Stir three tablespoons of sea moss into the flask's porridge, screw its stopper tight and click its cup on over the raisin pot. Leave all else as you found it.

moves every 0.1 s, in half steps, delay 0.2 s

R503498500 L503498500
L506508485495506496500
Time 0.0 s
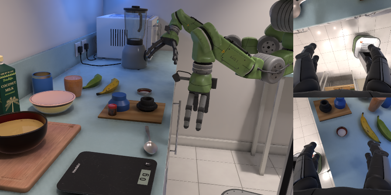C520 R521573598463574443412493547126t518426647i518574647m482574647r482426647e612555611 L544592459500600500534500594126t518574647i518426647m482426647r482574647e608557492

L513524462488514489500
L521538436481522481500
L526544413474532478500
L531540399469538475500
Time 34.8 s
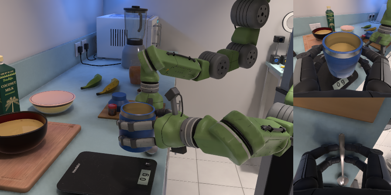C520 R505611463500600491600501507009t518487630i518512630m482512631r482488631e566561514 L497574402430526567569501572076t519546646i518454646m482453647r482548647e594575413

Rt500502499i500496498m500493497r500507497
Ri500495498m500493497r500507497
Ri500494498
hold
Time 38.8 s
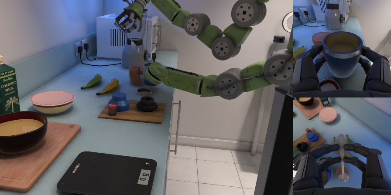C520 R470540590448575459438500578007t518488630i518511630m482510630r482490631e559528575 L510591584495527596600500505076t519546646i518454646m482453647r482548647e577569480

hold
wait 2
R504496495
R506496492 L505494494
hold
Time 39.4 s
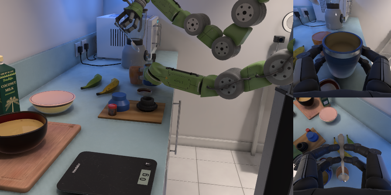C520 R470540589448575459438500578007t518488630i518511630m482510631r482490631e559528575 L509592584495527596600500505076t519546646i518454646m482453647r482548647e576569480

R505496496 L504496495
hold
hold
R513506507490502507500 L499494502
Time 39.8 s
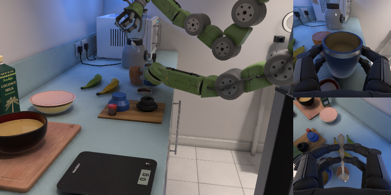C520 R471540589448575459438500578007t518488630i518511630m482510631r482490631e559528574 L510592584495527596600500505076t519546646i518454646m482453647r482548647e577569479

R525512513479504515500 L496494502
R530518517479504519500 L495494506
R527524514483502520500 L495496506
R522530511488500516500 L494494505
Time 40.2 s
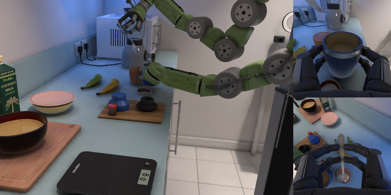C520 R473542591442567453439503579007t518488630i518511630m482510631r482490631e563532575 L508591584495527596600500505076t519546646i518454646m482453647r482548647e576568480

R519536509489498515500 L493494503
R517542507491500513500 L496494499
R516546509492500511500
R515550506494500508500 L503494500
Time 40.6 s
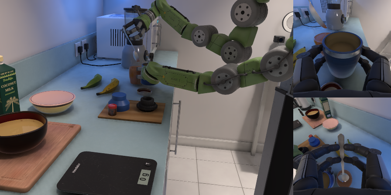C520 R477551594434553447439503579007t518488630i518511630m482510631r482490631e571543576 L506591586495527596600500505076t519546646i518454646m482453647r482548647e573565482

R512550504496500505500
R509552501i500495496m500497499r500504498
R507552500
R507542500
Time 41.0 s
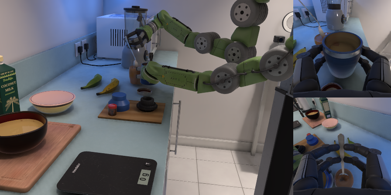C520 R479562596432548445439503579007t518488630i518511630m482510630r482490631e573550575 L506591587495527596600500505076t519546646i518454646m482453647r482548647e573565482

R509530501
R507516500504500495500
R502502497507500490500
R494494491512500487500
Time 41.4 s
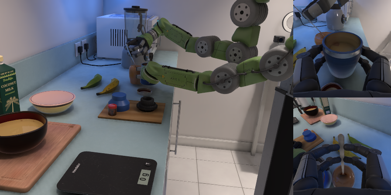C520 R480570596432549445439504579007t518488630i518511630m482510630r482490631e574553574 L506591586495527596600500505076t519546646i518454646m482453647r482548647e573565482

R487490483516500482500
R479482478519500474500
R470476473523500468500
R467478471527500466500
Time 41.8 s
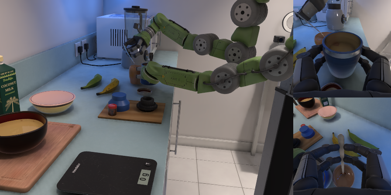C520 R478570594439562450439504579007t518488630i518511629m482510631r482490631e572550574 L506591586495527596600500505076t519546646i518454646m482453647r482548647e573565482

R468482469527500466500
R470486470527500466500
R471490472529500464500
R474506474532500459500e425460478
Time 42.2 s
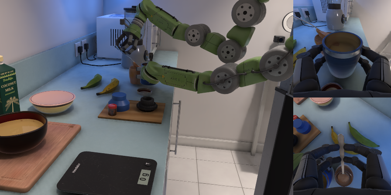C520 R470567589459584465440504580007t518488630i518511629m482510631r482490631e560540571 L506591586495527596600500506076t519546646i518454646m482453647r482548647e573565482

R478520476536500454500e418468473
R485532484538500454500e422470468
R495534489536500457500e430482471 L502494497
R507526490527500466500e449492475
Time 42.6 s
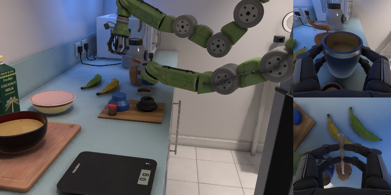C520 R465571585493599492441503580007t518488630i518511629m482510631r482490631e540528565 L506591586495527596600500506076t519546646i518454646m482453647r482548647e573565482

R515512486519500477500
R529502474510500490500
R543500457504500498500e528526476 Le496492502
R557496438499500502500e548532468
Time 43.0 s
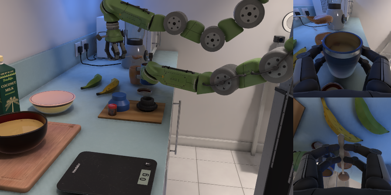C520 R467576582512599507441501581007t518488630i518511629m482510631r482490631e535527559 L506591586495527596600500505076t519546646i518454646m482453647r482548647e573566482

R564494428498500503500
R553492440494500505500
R535486461489500512500 Lt500469495i500548486m500548487r500451487
R519460484474500528500
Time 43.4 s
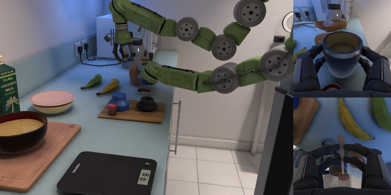C520 R479575569508600506441500581007t518488630i518511629m482510631r482490631e548532552 L506591586495527596600500505076t519546646i518454646m482453647r482548647e573564482

R513432499460500548500e558526532 Le496494502
R522414514451500561500i500495498r500505496e565552543 Le496492502
R537412524447500566500
R548418532447500566500e546526528 Le497506500
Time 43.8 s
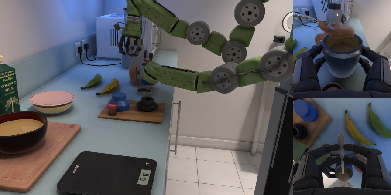C520 R482562568476595480441502580007t518488630i518511629m482510631r482490631e562539557 L506591586495527596600500505076t519546646i518454646m482453647r482548647e573564482

R557430537450498565500
R567446544449500567500e565606540 Le497496500
R572460550450500565500
R579472558450498565500
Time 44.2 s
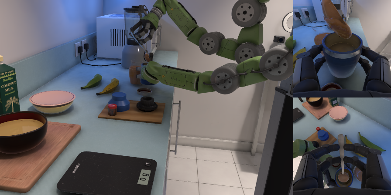C520 R490548574441565452439503579007t518488630i518511630m482510631r482490631e576547563 L506591586495527596600500505076t519546646i518454646m482453647r482548647e573565482

R583482560450498565500
R579494555455500559500
R568504547462500549500
R553508536471500540500
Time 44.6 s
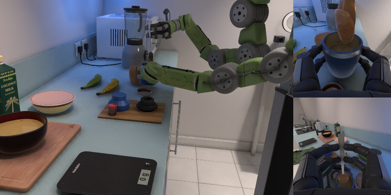C520 R506542586423511438438503578007t518488630i518511630m482510631r482490631e589566565 L506591586495527596600500505076t519546646i518454646m482453647r482548647e573565482

R543510529475500534500
R534508522481500526500
R524504515487500518500
R515500506
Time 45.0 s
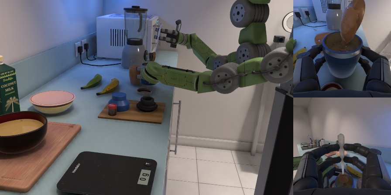C520 R516543594424476439437503578007t518488630i518511630m482510631r482490631e594572563 L506591586495527596600500505076t519546646i518454646m482453647r482548647e573565482

R507498500498500503500
hold
hold
hold
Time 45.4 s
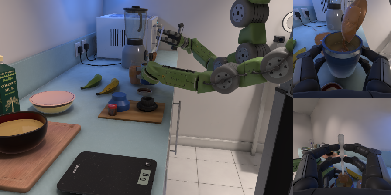C520 R518544596426469440437503577007t518488630i518511630m482510631r482490631e595574563 L506591586495527596600500505076t519546646i518454646m482453647r482548647e573565482

hold
R504470498
R505444496
R505448496
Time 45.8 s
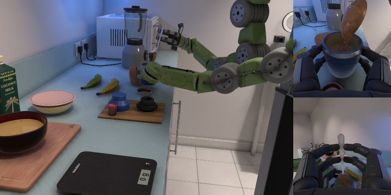C520 R518543596426469440437503577007t518488630i518511630m482510631r482490631e595574563 L506591586495527596600500505076t519546646i518454646m482453647r482548647e573565482

hold
R504546498
R503602500
hold
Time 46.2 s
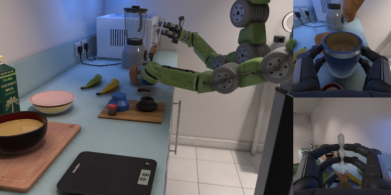C520 R518540596426470440437502577007t518488630i518511630m482510631r482490631e595573564 L506591586495527596600500505076t519546646i518454646m482453647r482548647e573565482

R502498497
R504474495
R505480496
hold
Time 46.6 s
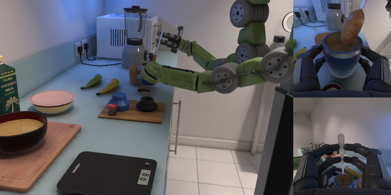C520 R518546596426469440437503577007t518488630i518511630m482510631r482490631e595575563 L506591587495527596600500505076t519546646i518454646m482453647r482548647e573565482

R504494498
hold
hold
R502498497
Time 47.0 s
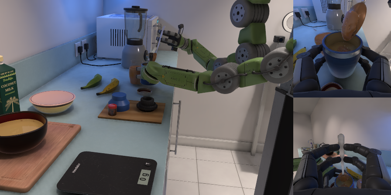C520 R518545596426469440437503577007t518488630i518511630m482510631r482490631e595575563 L506591586495527596600500505076t519546646i518454646m482453647r482548647e573565482

hold
hold
R504498498
hold
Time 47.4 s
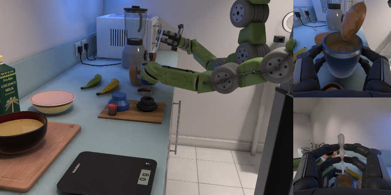C520 R518545596426469440437503577007t518488630i518511630m482510631r482490631e595575563 L506591586495527596600500505076t519546646i518454646m482453647r482548647e573565482

hold
hold
hold
hold
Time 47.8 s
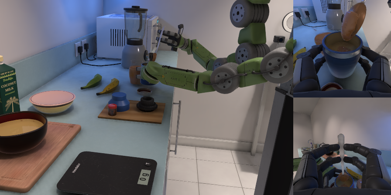C520 R518545596426469440437503577007t518488630i518511630m482510631r482490631e595575563 L506591586495527596600500505076t519546646i518454646m482453647r482548647e573565482

hold
R470478473520500472500
R437460447540498448500e475454517
R430462440547500442500e466440520 Le499496502
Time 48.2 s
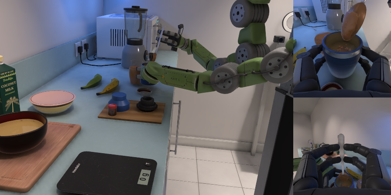C520 R517545595425473440437503577007t518488630i518511630m482510631r482490631e595575563 L506591586495527596600500505076t519546646i518454646m482453647r482548647e573565482

R434476445543500445500e456444520
R430484457540502448500
R427490474537502453500
R426498500529502464500
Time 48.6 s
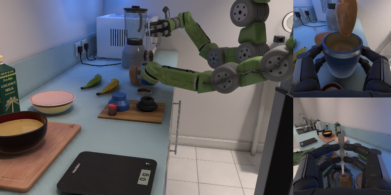C520 R499540582427531440438504578007t518488630i518511630m482510631r482490631e585561568 L506591586495527596600500506076t519546646i518454646m482453647r482548647e573564482

R427502526520502475500i500494496r500505497
R429506547515500483500
R433512558509500491500
R459524542
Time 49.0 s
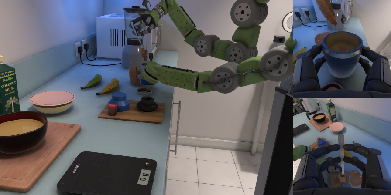C520 R485541586435554446438504579007t518488630i518511630m482510631r482490631e573552573 L506591586495527596600500506076t519546646i518454646m482453647r482548647e573564482

R490534520499504504500
R510540507497504508500
R516546505496502509500
R514548505495500511500
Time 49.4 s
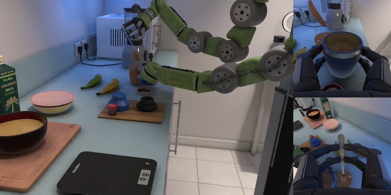C520 R477548594436555447439504579007t518488630i518511630m482510631r482490631e566549579 L506591587495527596600500505076t519546646i518454646m482453647r482548647e573564482

R511552505494500508500
R509554504
R508554503
R507546500
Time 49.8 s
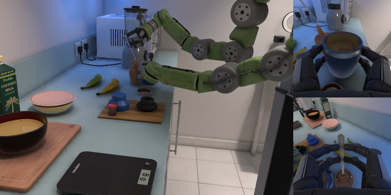C520 R479559595432549445439504579007t518488630i518511630m482510631r482490631e570557578 L506591586495527596600500505076t519546646i518454646m482453647r482548647e573564482

R510536500
R510520500501500498500
R506506499504500495500
R498500496510500490500
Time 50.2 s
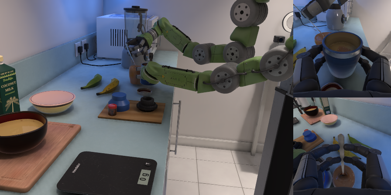C520 R480570596433549445439504579007t518488630i518511630m482510631r482490631e573562576 L506591586495527596600500505076t519546646i518454646m482453647r482548647e573564482

R491494489515500483500
R482484480518500476500
R474476474521500471500
R468478472526500467500e443454493
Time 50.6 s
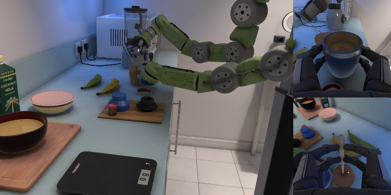C520 R478570595438560449439504579007t518488630i518511630m482510631r482490631e570560576 L506591586495527596600500505076t519546646i518454646m482453647r482548647e573564482

R467482471529500464500e434452492
R468482469527500466500e435446485 Le496496502
R470486470527500466500
R473500473531500461500
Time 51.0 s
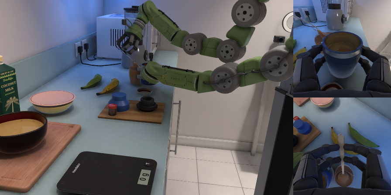C520 R471567589456582463440504580007t518488630i518511630m482510631r482490631e559550574 L506591586495527596600500505076t519546646i518454646m482453647r482548647e573564482

R476514475534500456500
R481528481538500454500
R492536487537500455500
R501530488530500462500
